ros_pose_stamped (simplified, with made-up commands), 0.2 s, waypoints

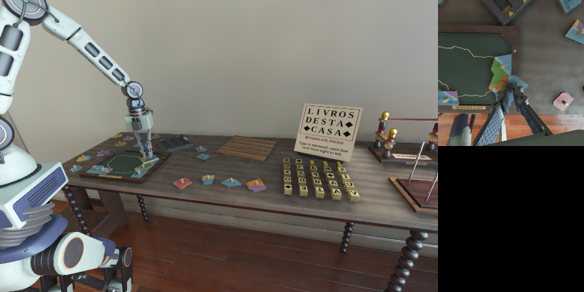R 301 -328 92, 1 -1 -100, -6 -100 0, 11. Base. Camera -556 -602 488, 91 -5 -42, -9 -99 -7
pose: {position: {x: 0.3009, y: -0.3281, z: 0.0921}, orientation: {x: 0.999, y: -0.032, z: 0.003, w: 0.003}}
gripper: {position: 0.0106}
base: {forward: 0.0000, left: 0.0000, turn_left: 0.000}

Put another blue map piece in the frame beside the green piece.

pose: {position: {x: 0.2950, y: -0.3062, z: 0.0909}, orientation: {x: 0.989, y: -0.150, z: -0.001, w: -0.002}}
gripper: {position: 0.0070}
base: {forward: -0.0001, left: 0.0002, turn_left: 0.000}
